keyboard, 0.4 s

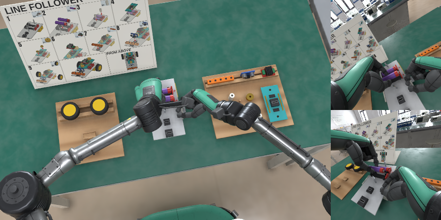R 43 1062 335, -71 67 -23, -31 0 95, 0, tips 19 37 123, 17 53 123, 7 44 73, -10 40 64, -21 39 58. L -16 1017 362, 17 98 3, 19 0 -98, 5, tips 15 -32 124, 16 -60 126, 7 -45 63, -10 -42 56, -22 -42 51. Base. Camera 1136, 0 95 30, 100 0 0

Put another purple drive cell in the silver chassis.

L> a2 f9 w3 e1 x5
